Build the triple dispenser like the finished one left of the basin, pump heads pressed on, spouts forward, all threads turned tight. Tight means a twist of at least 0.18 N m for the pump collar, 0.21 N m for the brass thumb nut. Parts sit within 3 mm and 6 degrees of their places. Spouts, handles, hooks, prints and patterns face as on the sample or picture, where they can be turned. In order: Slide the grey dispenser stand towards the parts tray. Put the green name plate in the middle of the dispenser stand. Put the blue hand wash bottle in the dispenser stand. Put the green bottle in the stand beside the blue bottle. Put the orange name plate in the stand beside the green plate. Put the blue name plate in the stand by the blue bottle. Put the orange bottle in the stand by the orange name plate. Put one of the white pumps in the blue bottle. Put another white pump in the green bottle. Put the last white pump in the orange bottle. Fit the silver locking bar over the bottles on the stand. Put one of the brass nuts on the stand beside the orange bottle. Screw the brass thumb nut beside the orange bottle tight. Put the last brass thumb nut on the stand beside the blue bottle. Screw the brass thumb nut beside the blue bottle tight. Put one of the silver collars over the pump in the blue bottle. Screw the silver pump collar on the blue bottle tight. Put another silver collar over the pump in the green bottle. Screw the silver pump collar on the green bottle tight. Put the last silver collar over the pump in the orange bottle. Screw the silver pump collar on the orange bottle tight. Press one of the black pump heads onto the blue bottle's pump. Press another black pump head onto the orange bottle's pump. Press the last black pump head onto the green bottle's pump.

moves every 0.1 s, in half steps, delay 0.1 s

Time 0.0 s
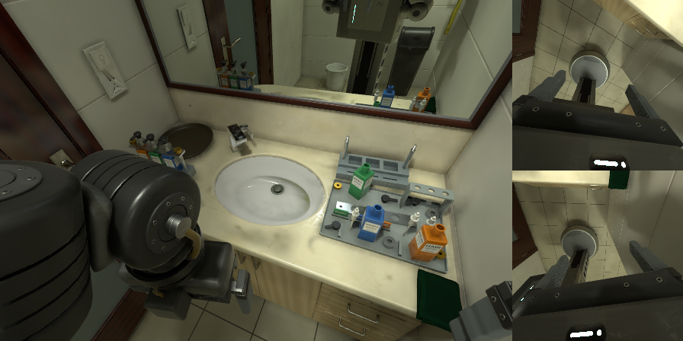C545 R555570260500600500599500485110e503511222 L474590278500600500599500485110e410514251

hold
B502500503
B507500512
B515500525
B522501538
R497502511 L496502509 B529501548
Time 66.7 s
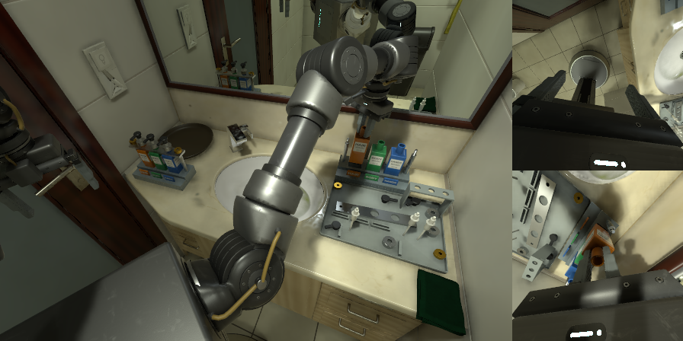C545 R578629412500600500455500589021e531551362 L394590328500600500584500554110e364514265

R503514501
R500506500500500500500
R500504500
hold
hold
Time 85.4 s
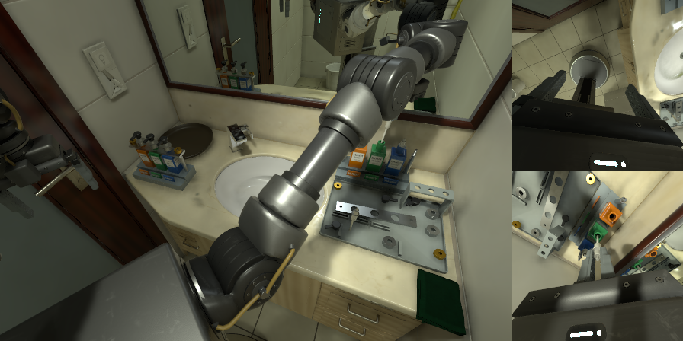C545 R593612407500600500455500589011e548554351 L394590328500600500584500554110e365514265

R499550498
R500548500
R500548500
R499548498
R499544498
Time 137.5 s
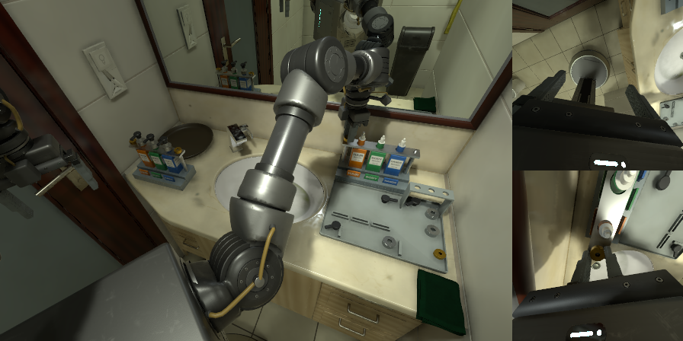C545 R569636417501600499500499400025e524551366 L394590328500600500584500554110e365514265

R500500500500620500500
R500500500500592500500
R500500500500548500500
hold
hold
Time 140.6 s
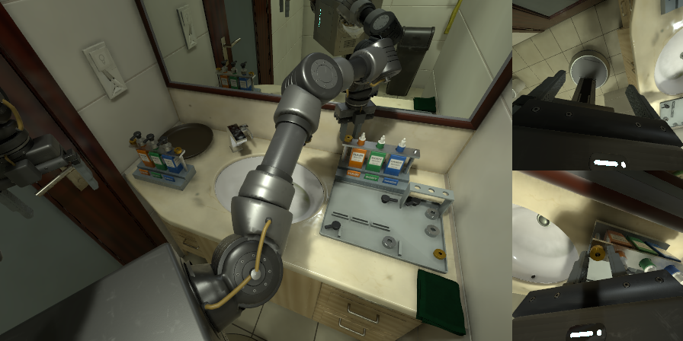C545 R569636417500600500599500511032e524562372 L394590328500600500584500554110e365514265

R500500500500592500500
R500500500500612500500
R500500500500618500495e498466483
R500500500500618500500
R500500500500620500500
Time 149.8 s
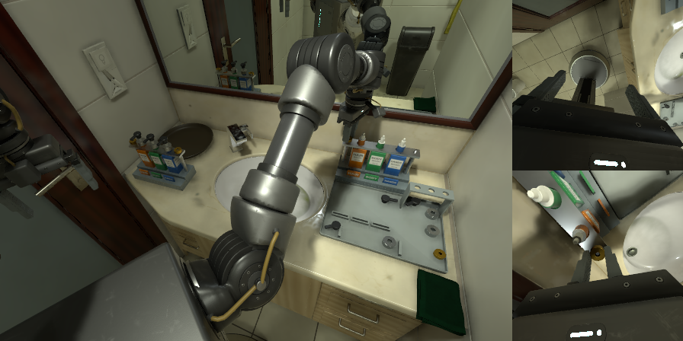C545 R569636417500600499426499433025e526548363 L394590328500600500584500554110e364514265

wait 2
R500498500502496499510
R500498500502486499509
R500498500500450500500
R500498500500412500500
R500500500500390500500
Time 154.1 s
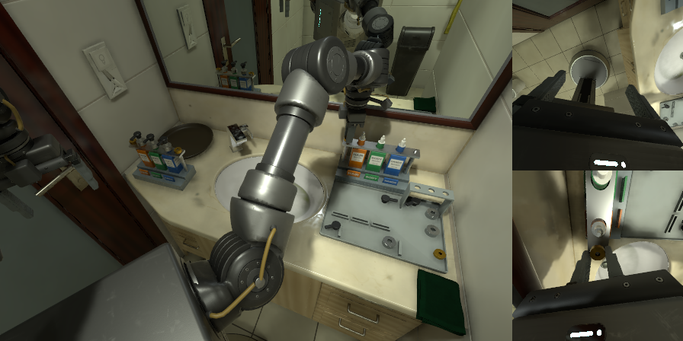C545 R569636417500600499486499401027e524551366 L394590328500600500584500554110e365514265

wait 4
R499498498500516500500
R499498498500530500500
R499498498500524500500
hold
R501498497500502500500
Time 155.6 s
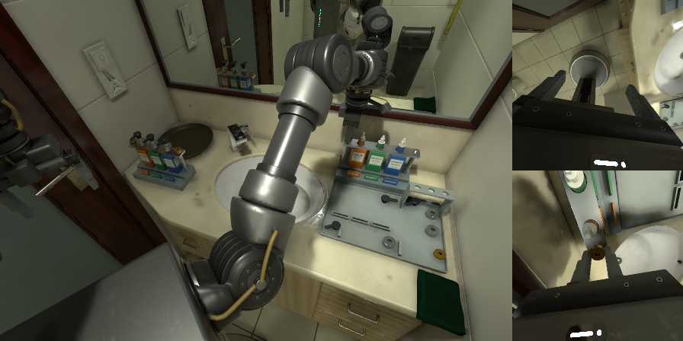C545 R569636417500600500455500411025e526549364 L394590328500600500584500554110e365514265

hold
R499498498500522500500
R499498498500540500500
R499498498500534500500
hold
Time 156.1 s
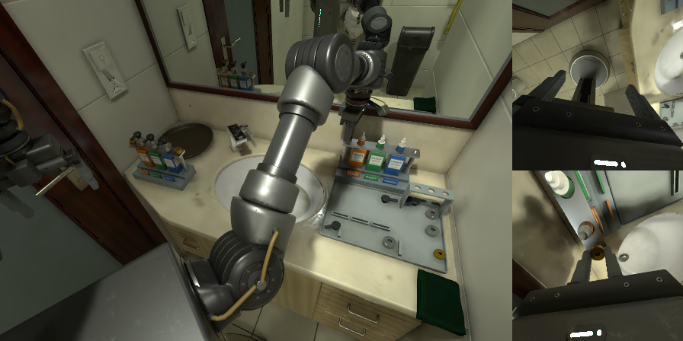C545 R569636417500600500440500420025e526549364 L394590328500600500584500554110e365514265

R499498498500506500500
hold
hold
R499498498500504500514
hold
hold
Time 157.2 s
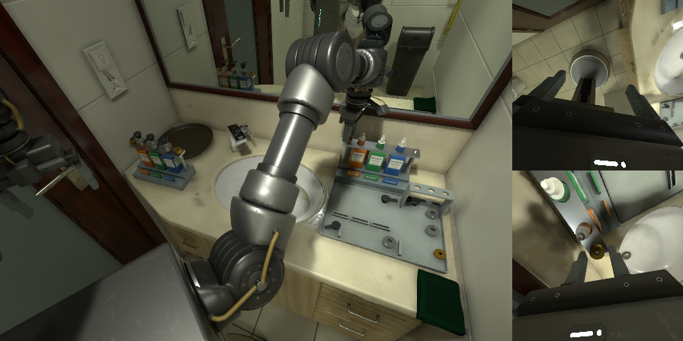C545 R569634416500600500437500422039e526547363 L394590328500600500584500554110e365514265

R489508389497492495500
R486520371496492493500e438450486
R489524364496492493500
R493526364496490493500
R507528364496490493500
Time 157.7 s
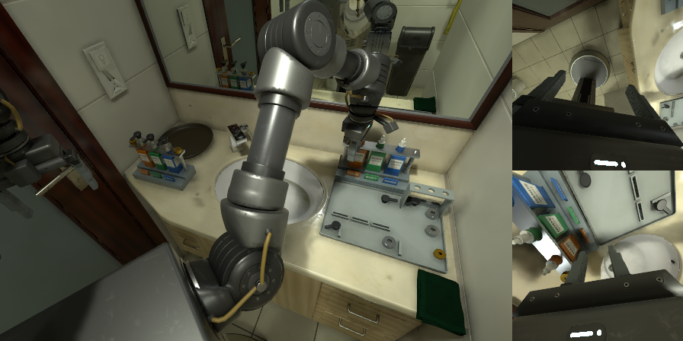C545 R567635391505600498442501419039e513535359 L394590328500600500584500554110e365514265

R520528368494490494500e498496497
R543528371494490494500e527504494
R559528380494490494500e549514493
R578528388493490492500e567524493
R592528399493490492500e582532487
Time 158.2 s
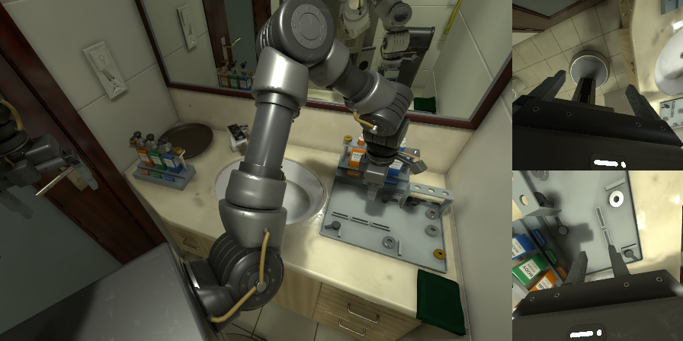C545 R574642358511599496449502414039e514535358 L394590328500600500584500554110e365514265

R603528409494490494500e592538481
R608528415496492493500e592550485
R606532419496492493500e589566492
R595540429496492493500e583572493
R574548448495494496500e569574496
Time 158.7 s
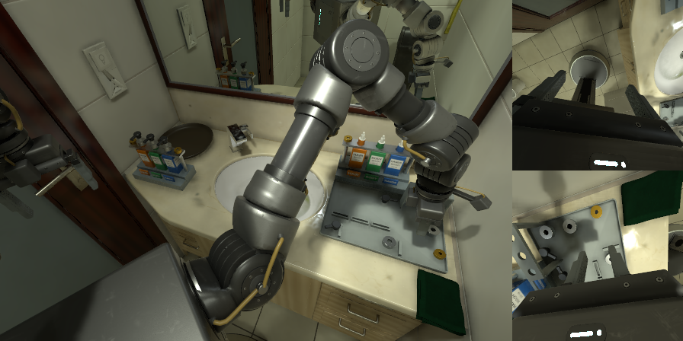C545 R599650334517598493456501410039e537546354 L394590328500600500584500554110e364514265

R545548470e547562502
R522540486
R509524495501500497500
R502510499
R499504498
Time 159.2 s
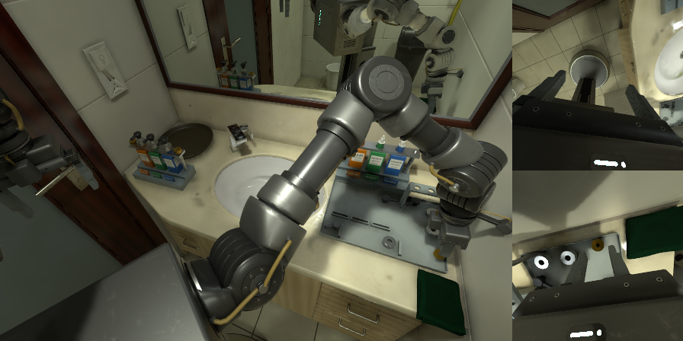C545 R611660327519598492459500409039e548559354 L394590328500600500584500554110e365514265

hold
R500502500
hold
hold
hold
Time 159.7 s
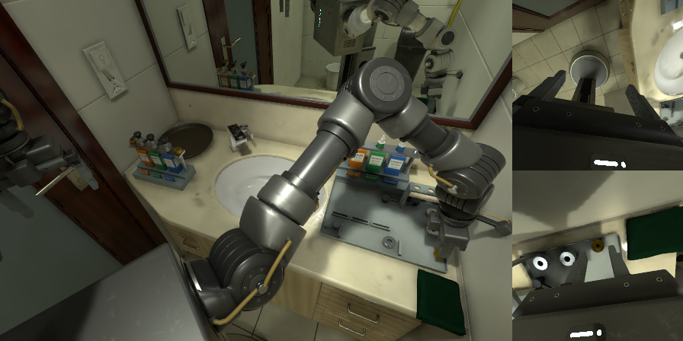C545 R611661327519598492459500409039e548560354 L394590328500600500584500554110e365514265

hold
hold
R498500501
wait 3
R502512499
R502524499
R503534498
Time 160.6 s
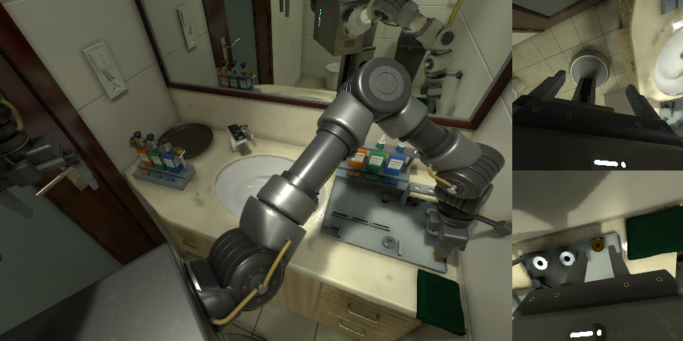C545 R611662327519598492459500409039e549560354 L394590328500600500584500554110e365514265

R505534497
R505530497
R503520498
R502510499
hold
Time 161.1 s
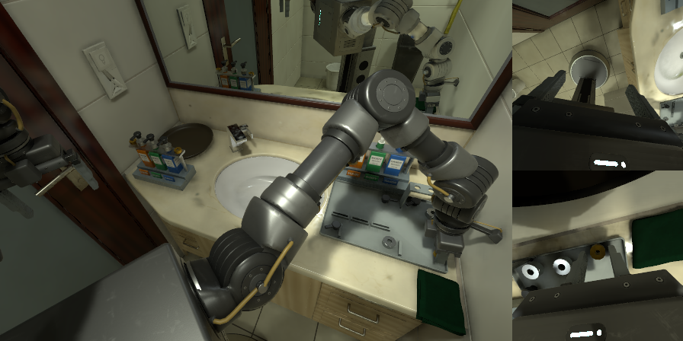C545 R612670326519598492459500409039e552565354 L394590328500600500584500554110e365514265

hold
hold
R500498500500500500482
hold
hold
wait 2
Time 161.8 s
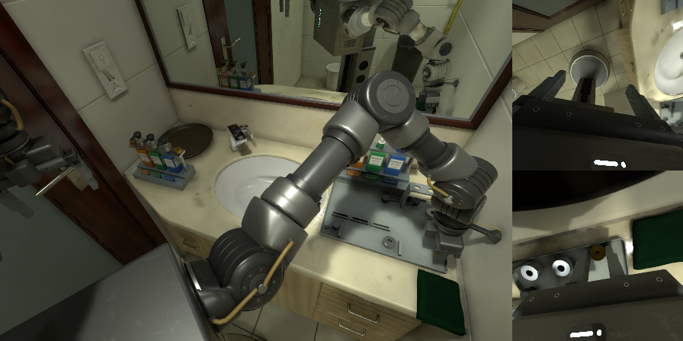C545 R612670326519598492459500409028e552565354 L394590328500600500584500554110e365514265

hold
R498492501500500500493
R497480502500500500504
R494460506
R492442514
R493426536
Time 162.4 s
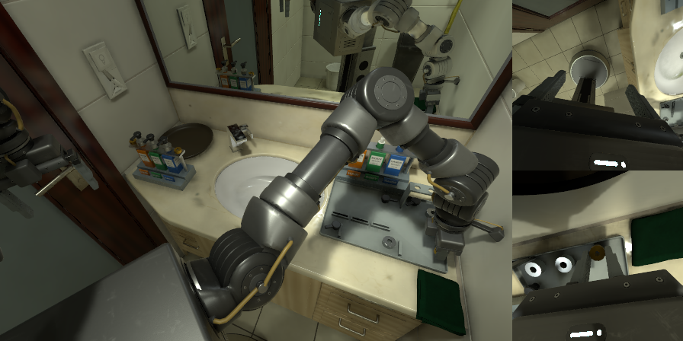C545 R611666327519598492459500409027e550563354 L394590328500600500584500554110e365514265

R496420566e455448509
R501422593e456452508
R508432610e464466506
R511440615500498500500e475478505
R514444620
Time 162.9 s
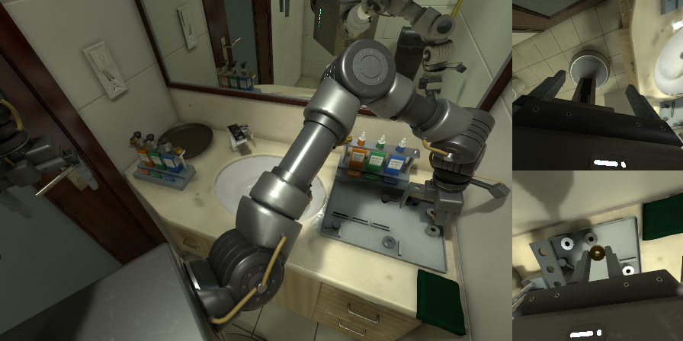C545 R611648345519598491459500409027e540552356 L394590328500600500584500554110e365514265

R514444620
R511442619
R511442619
R513444619
R513450610502498499500
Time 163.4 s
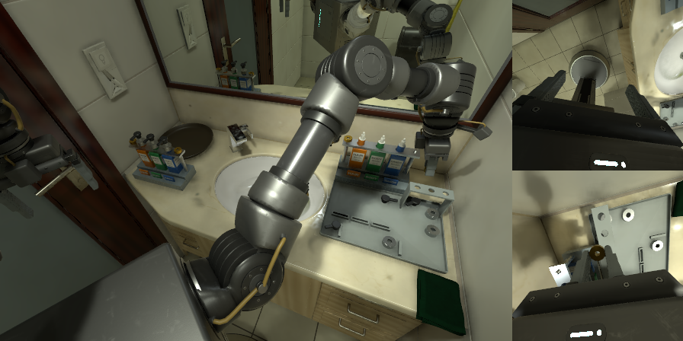C545 R614633375519598491460500409027e539551356 L394590328500600500584500554110e365514265

R511458594
R509476570
R508500539
R506514515
R504514503
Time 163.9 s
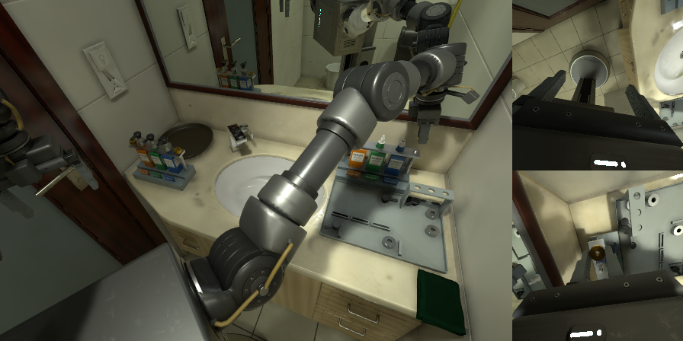C545 R616625396519598492460500408027e548560354 L394590328500600500584500554110e365514265

R502510499
hold
R497502499
hold
hold
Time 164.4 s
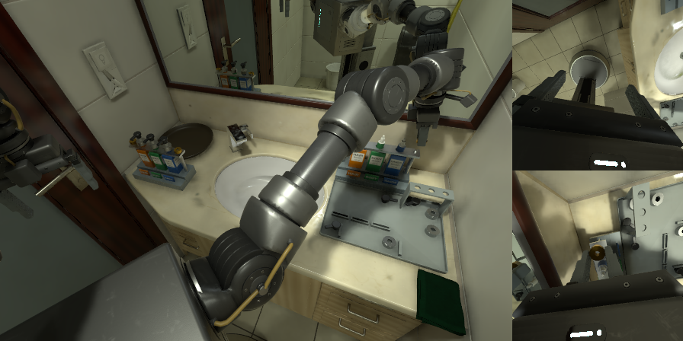C545 R617628397519598492460500408027e549561355 L394590328500600500584500554110e365514265

hold
hold
R500500500
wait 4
R499502498
R500506500
R500510500
R500510500
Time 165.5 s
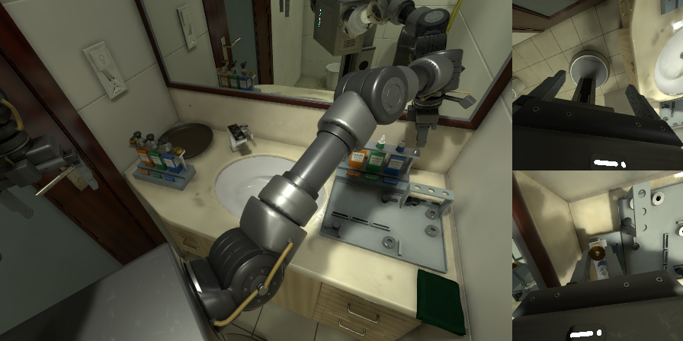C545 R617629397519598492460500408027e549561355 L394590328500600500584500554110e365514265

R497510499
R497510499
R498508501
R500510500
R500510500
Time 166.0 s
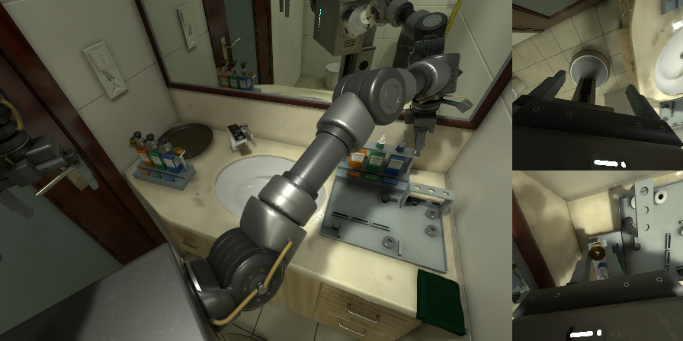C545 R617632397519598492460500408027e548562356 L394590328500600500584500554110e365514265

R500510500
R499510498
R499510498
R499510498
R500496500
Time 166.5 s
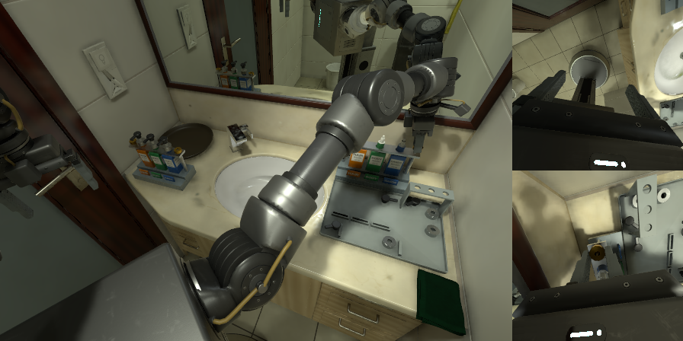C545 R617635397519598492460500408027e548563356 L394590328500600500584500554110e365514265

hold
hold
hold
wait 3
R499496498
hold
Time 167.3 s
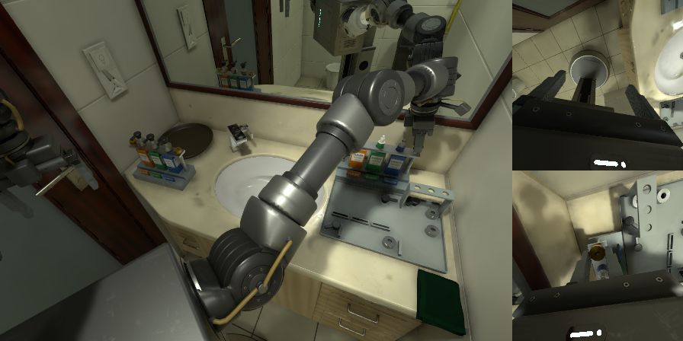C545 R617634397519598492460500408027e548563356 L394590328500600500584500554110e365514265

R498496501
R498500501
R498504501
R499510498
R499512498
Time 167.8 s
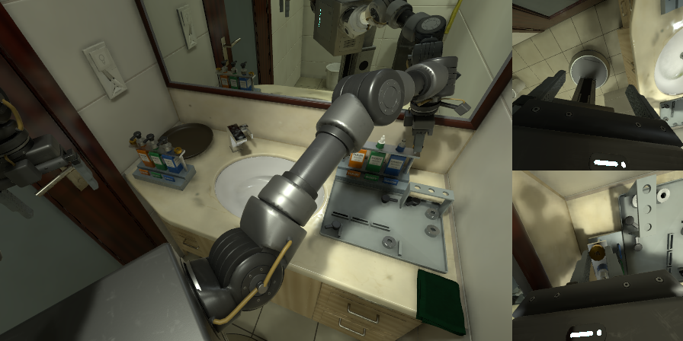C545 R617634397519598492460500408027e548563356 L394590328500600500584500554110e365514265

R500496500
hold
hold
hold
hold
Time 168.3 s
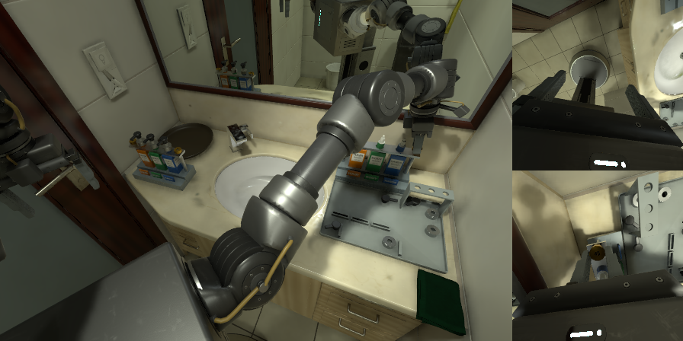C545 R617636397519598492460500408027e548564356 L394590328500600500584500554110e365514265

hold
hold
R500498500
hold
hold
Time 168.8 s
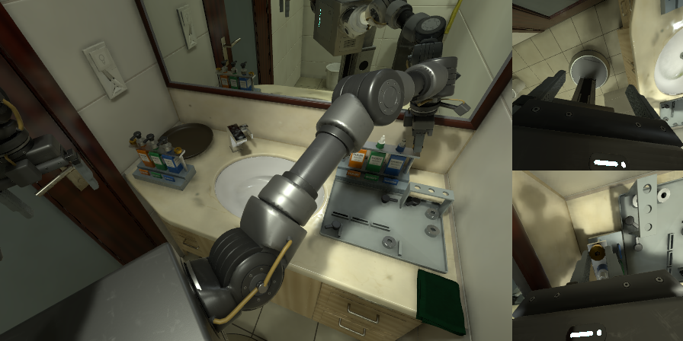C545 R617634397519598492460500408027e548563356 L394590328500600500584500554110e365514265

R498500497
R499504498
R500508500
R500512500
R500500500
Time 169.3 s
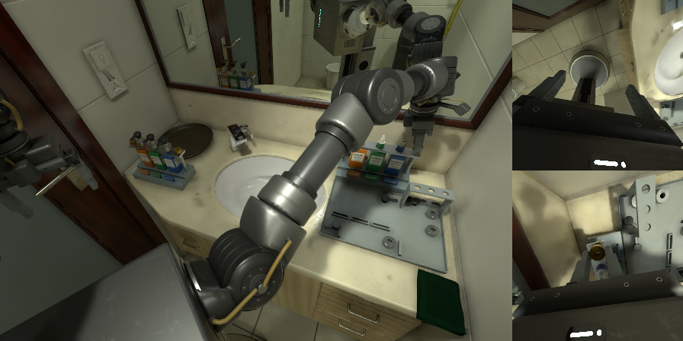C545 R616634397520598492460500408027e548563357 L394590328500600500584500554110e365514265

hold
hold
hold
hold
hold
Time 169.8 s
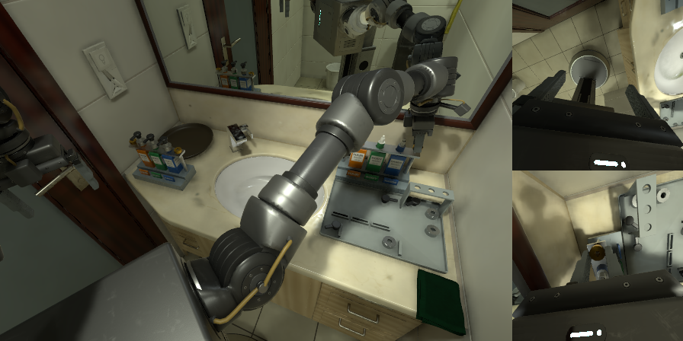C545 R617634397519598492460500408027e548563356 L394590328500600500584500554110e365514265

R499496498
R499494498
R500494500
hold
R498502501
R500506500
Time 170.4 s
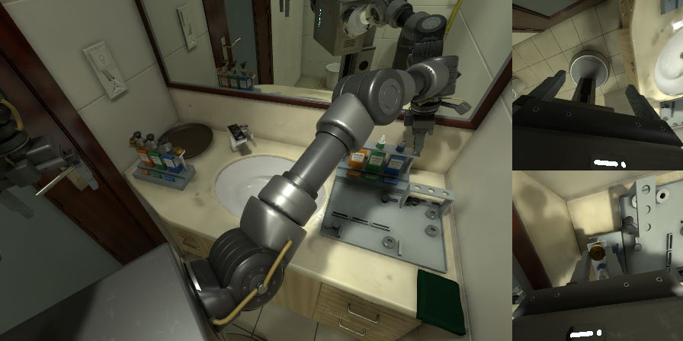C545 R617633397519598492460500408027e548563356 L394590328500600500584500554110e365514265

R500510500
R500510500
R499508498
hold
R500498500
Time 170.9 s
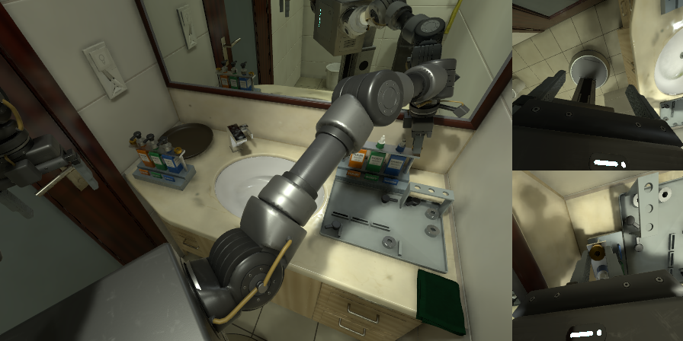C545 R617636397519598492460500408027e548564357 L394590328500600500584500554110e365514265

hold
hold
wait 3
R499498498500500500510
hold
hold
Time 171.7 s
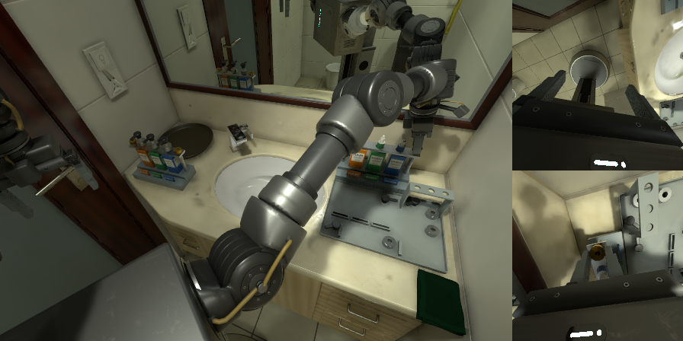C545 R617636397519598492460500408028e548564357 L394590328500600500584500554110e365514265

R498500501
R498500501
R498490501499494503500
R496478500497484504500
R496472500496460509500
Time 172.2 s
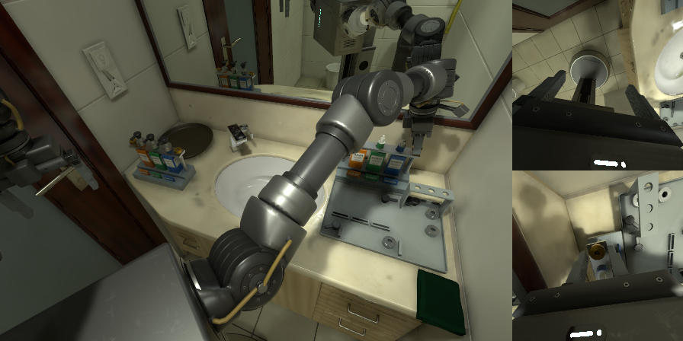C545 R616635397519598492462500408037e549564356 L394590328500600500584500554110e365514265

R496472500494434515500
R499480498493414520500
R503488498495404519500
R505496497496406518500e544548469
R503498498499414514500e526530481
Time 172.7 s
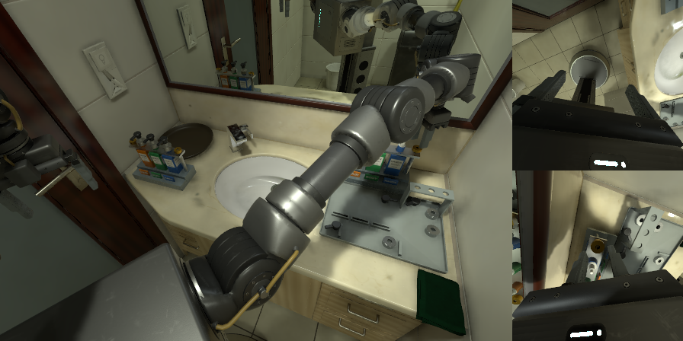C545 R616629397510599496520494402037e558569349 L394590328500600500584500554110e365514265

R500504500501420513500e509504491
R500516500501430511500e497490499
R499528498500444509500e495492503
R502530499500470504500e497502504
R503524501500490500500e500506500
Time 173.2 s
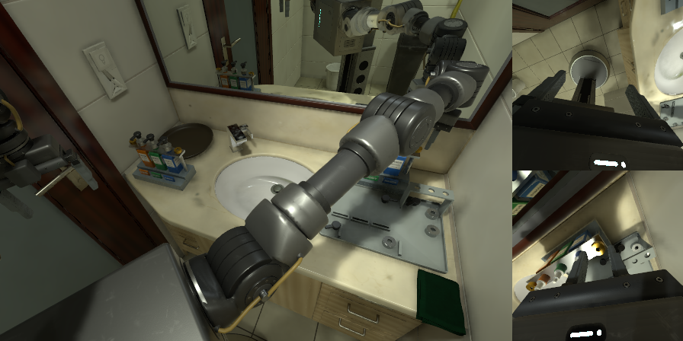C545 R616632397500600499575500434037e560572347 L394590328500600500584500554110e365514265

R500516500e501506502
R499508498
hold
hold
hold
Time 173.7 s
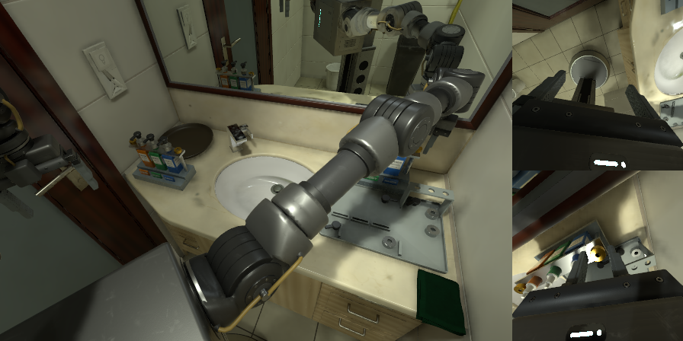C545 R617636397500600499578500438037e561573347 L394590328500600500584500554110e364514265

R500498500500504500484
R500498500500514500500
R498498501500552500500
R498500501500590500500
R498500501500612500500
R498500501500618500500
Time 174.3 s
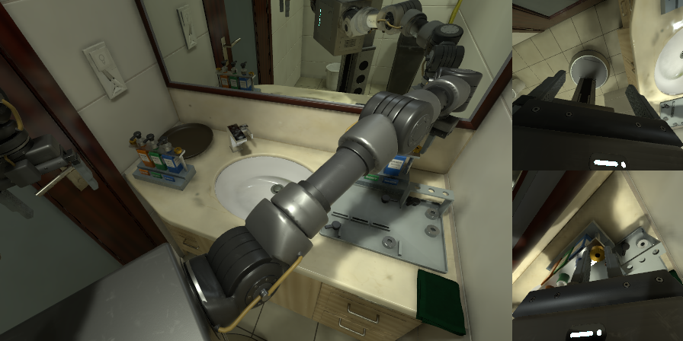C545 R617636397500600499553500415025e559571348 L394590328500600500584500554110e364514265

R498500501500622500495
R500500500500618500500
R498500501500620500500
R498500501500612500500
R498500501500572500500
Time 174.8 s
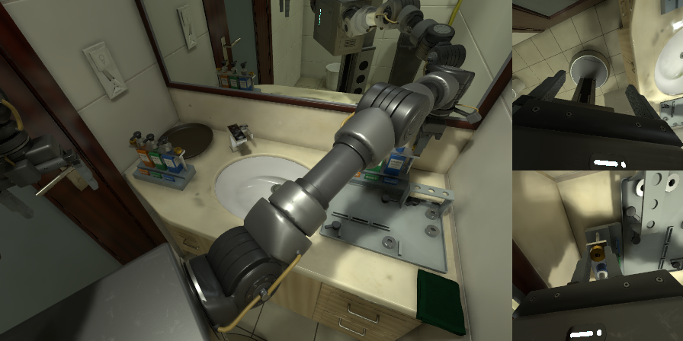C545 R617636397499600500454500411025e557568349 L394590328500600500584500554110e364514265

hold
hold
R498500501500500500500
hold
hold
R498500501500494500510
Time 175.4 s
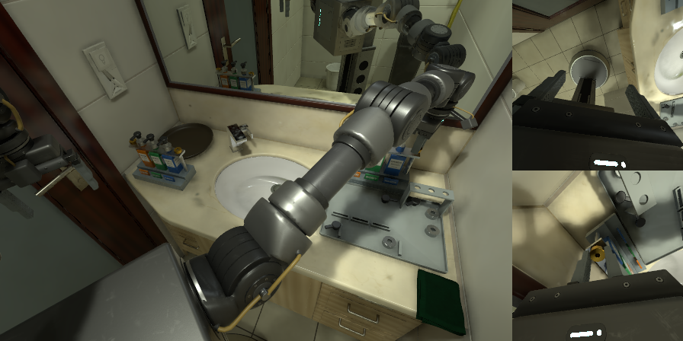C545 R617636397499600500428500431025e557568349 L394590328500600500584500554110e364514265

R500500500500484500509
R500498500500446500500
R500498500502408499500
R499498498502384499500
R499500498500382500500e503504496
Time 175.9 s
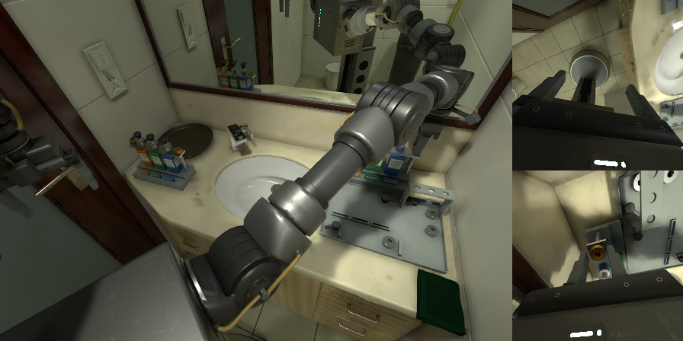C545 R617636397500600500465500406034e557568349 L394590328500600500584500554110e364514265

R499500498500382500500
R500500500500382500500
R500498500500380500500
R500500500500388500500
R499500498500428500500
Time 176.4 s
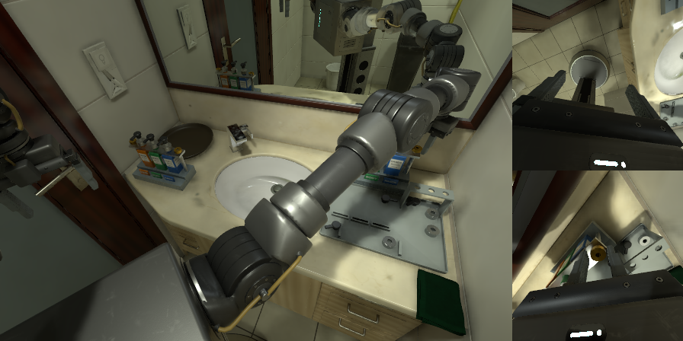C545 R617636397500600500563500422034e559571348 L394590328500600500584500554110e365514265

hold
R500498500500496500500
hold
hold
hold
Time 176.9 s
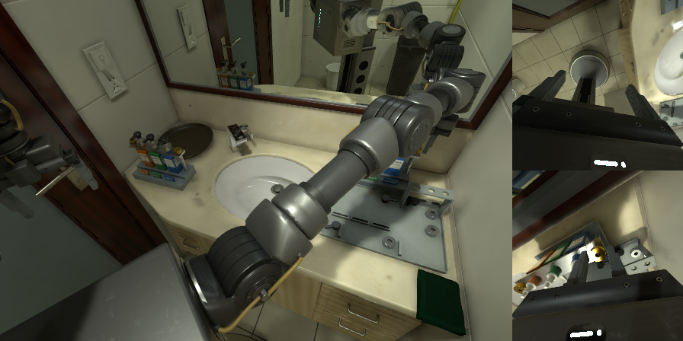C545 R617636397500600500579500438034e561573347 L394590328500600500584500554110e365514265

R497500499500504500487
R497500499500516500500
R499498498500552500500
R500498500500592500500
R500498500500614500500
R500498500500618500500
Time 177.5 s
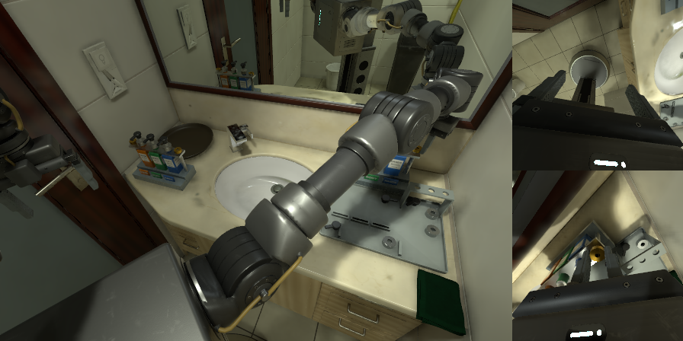C545 R617636397500600500553500415025e559571348 L394590328500600500584500554110e365514265

R500498500500618500495
R500498500500618500500
R500498500500618500500
R500498500500610500500
R500498500500572500500
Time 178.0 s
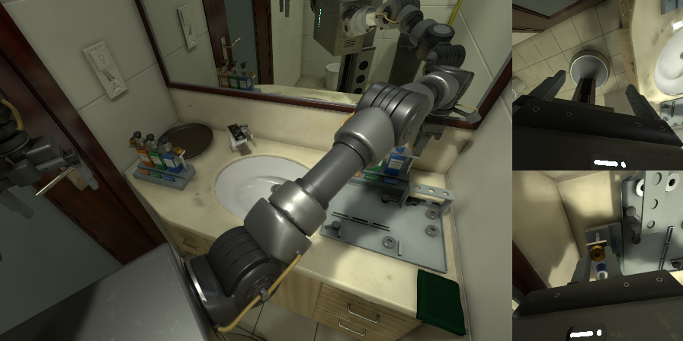C545 R617636397500600500454500411025e557568349 L394590328500600500584500554110e365514265

R500498500500532500500
hold
hold
R499498498500494500510
R499498498500484500509
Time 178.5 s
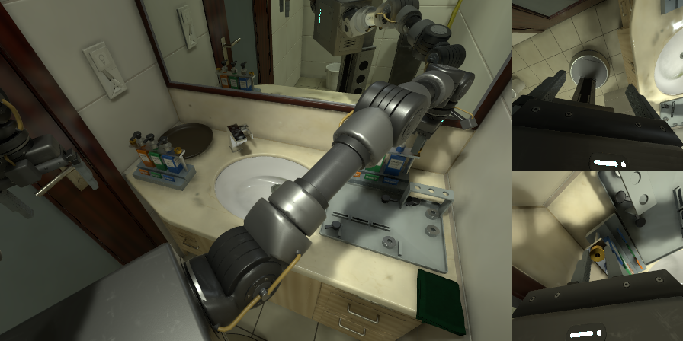C545 R617636397500600500428500431025e557568349 L394590328500600500584500554110e365514265

R499498498500446500500
R499498498500408500500
R498500501500386500500
R500500500500382500500e505506497
R500500500500382500500
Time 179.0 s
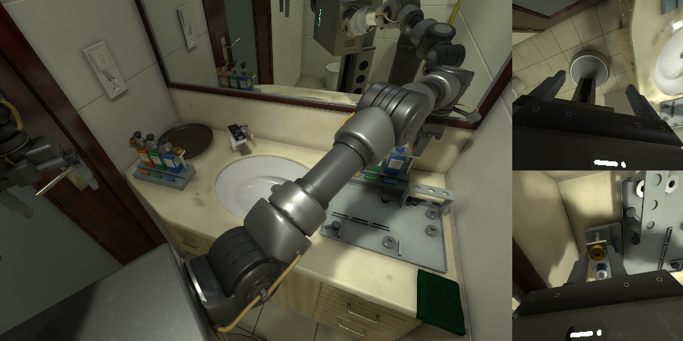C545 R617636397500600500475500403034e558568348 L394590328500600500584500554110e365514265

R499500498500382500500
R499500498500380500500
R500498500500390500500
R500500500498428501500
R500500500501472502500
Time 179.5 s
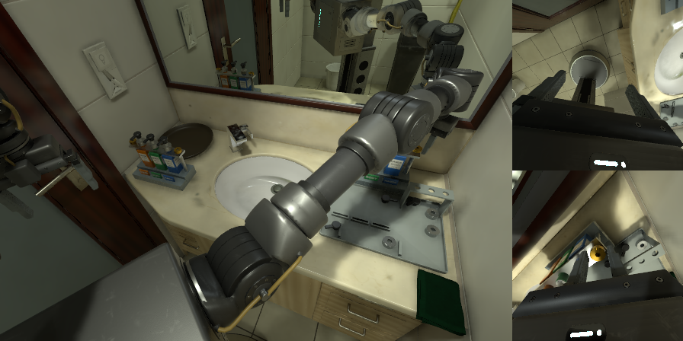C545 R617636397500600500570500429034e560572347 L394590328500600500584500554110e364514265

R497500499501496502500
hold
hold
hold
R500500500500504500487
